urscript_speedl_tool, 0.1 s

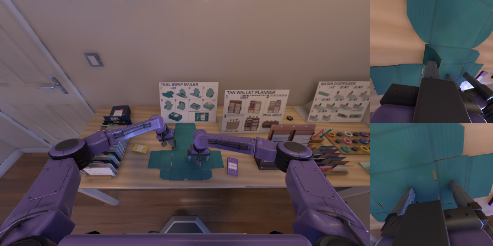R 79 698 345, 0 100 0, 100 0 1, 94. L -77 663 427, 33 94 0, 94 -33 1, 0. Base. Head 0 48. Camera 712, 0 74 67, 100 0 0

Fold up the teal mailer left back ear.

speedl(in_tool([0.000, 0.000, 0.000, 0.00, 0.00, 0.00]), a=5) # right
rq_move(0) # right
speedl(in_tool([0.004, 0.013, 0.069, 0.00, 0.00, 0.00]), a=5) # left
rq_move(255) # left
set_base([0.000, 0.000, 0.00])
set_head([0.00, 0.00])
